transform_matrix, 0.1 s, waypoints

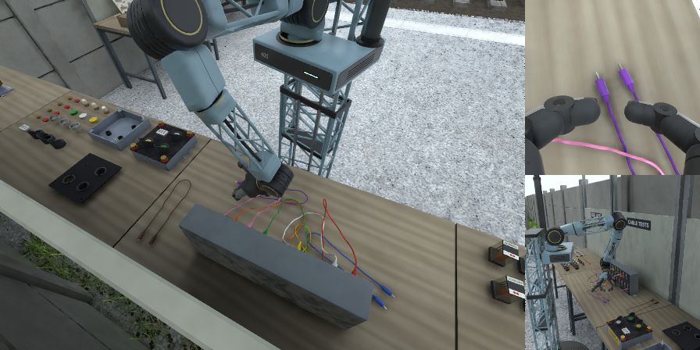R 441 74 79, -4 -67 -74, -99 -5 11, 23, tips 0 -24 158, 30 125 157, 0 22 160, -30 124 157. Camera 781 546 855, -43 -46 -78, -70 71 -3
matrix: 0.110 -0.993 -0.043 0.441 -0.743 -0.053 -0.667 0.074 0.660 0.105 -0.744 0.079; gripper: 0.023; thumb: 0.000 -0.024 0.158; index: 0.030 0.125 0.157; middle: 0.000 0.022 0.160; ring: -0.030 0.124 0.157

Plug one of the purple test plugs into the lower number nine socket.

matrix: 0.106 -0.994 -0.039 0.446 -0.746 -0.053 -0.664 0.073 0.657 0.099 -0.747 0.048; index: 0.030 0.124 0.157; middle: 0.000 0.023 0.160
